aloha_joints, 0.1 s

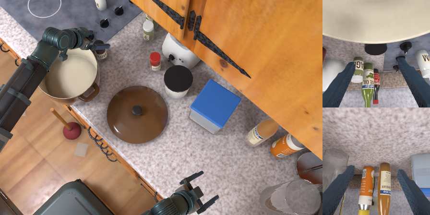R joints 15 2 26 0 -45 0, 626 -328 148, 68 -19 -71, 27 96 0, 80. L joints 17 91 91 11 -53 -18, 758 342 130, 62 2 -78, -5 100 -1, 80. Torso joints 737. Camera 436 -258 1209, 25 20 -95, 69 -73 3
[0.290, 0.091, 0.091, 0.197, -0.920, -0.309, 1.00, 0.267, 0.002, 0.026, -0.007, -0.782, 0.005, 1.00, 0.737]

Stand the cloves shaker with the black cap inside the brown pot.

[0.291, 0.091, 0.091, 0.196, -0.922, -0.309, 1.00, 0.268, 0.002, 0.026, -0.006, -0.783, 0.003, 1.00, 0.733]
